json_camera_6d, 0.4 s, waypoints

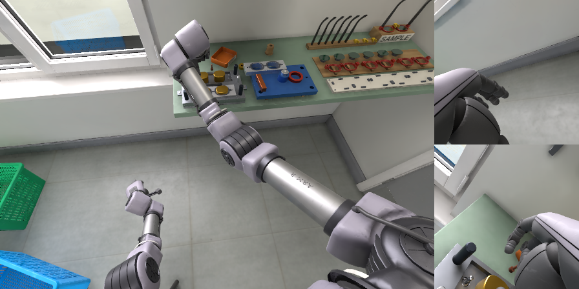R -75 -298 720, 7 38 92, -12 -91 39, 28, tips 15 17 110, 24 76 111, 5 43 74, -11 40 66, -27 38 60. L -347 235 907, 0 49 87, 62 68 -38, 96, tips 15 12 123, 26 -105 124, 5 -106 125, -16 -106 122, -40 -102 103. Base. Camera 1384, 0 -49 -87
{"right": {"position": [-0.075, -0.298, 0.720], "rotation": [-0.990, 0.137, 0.022, -0.117, -0.913, 0.391], "gripper": 0.028, "thumb": [0.015, 0.017, 0.110], "index": [0.024, 0.076, 0.111], "middle": [0.005, 0.043, 0.074], "ring": [-0.011, 0.040, 0.066], "little": [-0.027, 0.038, 0.060]}, "left": {"position": [-0.347, 0.235, 0.907], "rotation": [0.783, -0.542, 0.305, 0.622, 0.682, -0.385], "gripper": 0.096, "thumb": [0.015, 0.012, 0.123], "index": [0.026, -0.105, 0.124], "middle": [0.005, -0.106, 0.125], "ring": [-0.016, -0.106, 0.122], "little": [-0.040, -0.102, 0.103]}, "base": [0.000, 0.000, 0.000]}

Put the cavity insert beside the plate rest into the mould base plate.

{"right": {"position": [0.013, -0.317, 0.718], "rotation": [-0.991, 0.133, 0.011, -0.116, -0.901, 0.417], "gripper": 0.048, "thumb": [0.015, 0.003, 0.125], "index": [0.025, 0.088, 0.125], "middle": [0.005, 0.043, 0.074], "ring": [-0.012, 0.041, 0.065], "little": [-0.027, 0.038, 0.060]}, "left": {"position": [-0.346, 0.235, 0.907], "rotation": [0.783, -0.542, 0.305, 0.622, 0.681, -0.385], "gripper": 0.096, "thumb": [0.015, 0.012, 0.123], "index": [0.026, -0.105, 0.124], "middle": [0.005, -0.106, 0.125], "ring": [-0.016, -0.106, 0.122], "little": [-0.040, -0.102, 0.103]}, "base": [0.000, 0.000, -0.001]}
